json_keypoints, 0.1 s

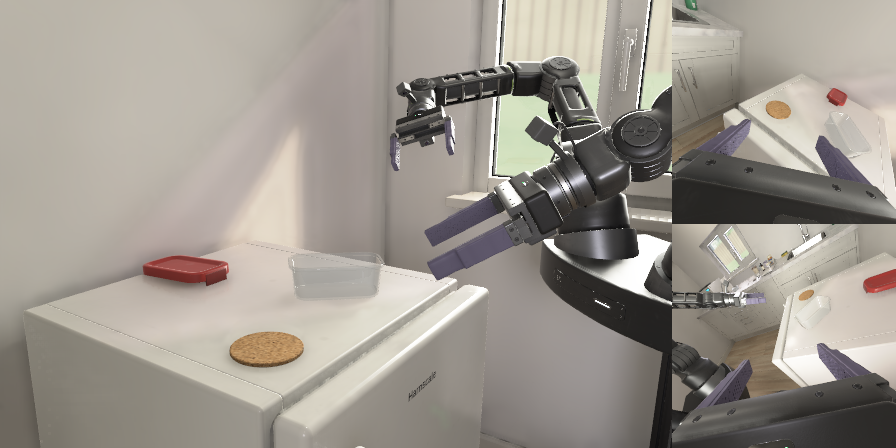R 398 -276 1059, 26 84 -48, 84 -44 -31, 110. L 544 229 997, 81 -29 -51, -29 -95 7, 110. Camera 794 887 1192, -17 -96 -23, -98 18 0
{"right": {"points": [366.5, -376.6, 1116.1, 342.8, -247.4, 1079.0, 452.3, -304.4, 1038.3]}, "left": {"points": [446.7, 263.2, 1058.4, 524.7, 166.7, 1001.5, 563.0, 290.6, 992.5]}}

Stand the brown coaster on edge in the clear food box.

{"right": {"points": [366.5, -377.1, 1115.9, 342.7, -247.9, 1078.9, 452.3, -304.7, 1038.2]}, "left": {"points": [494.2, 238.3, 1053.8, 577.9, 150.1, 991.8, 603.7, 277.2, 982.3]}}
